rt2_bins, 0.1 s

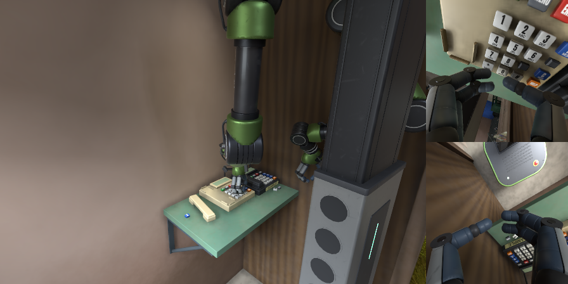R 153 -255 928, 0 0 -100, 36 93 0, 14, tips 0 -16 130, 12 15 131, -12 14 130. L 347 -35 853, -26 6 -96, 36 -92 -16, 14, tips 0 18 130, 12 -17 131, -12 -11 130. Base. Camera -318 615 1392, 77 -56 -30, -59 -81 0

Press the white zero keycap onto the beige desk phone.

0 128 128 128 128 128 128 226 128 128 128 128 128 128 128 128 128 127 128 122 128 128 128 220 128 128 128 128 128 128 128 128 128 128 128 128
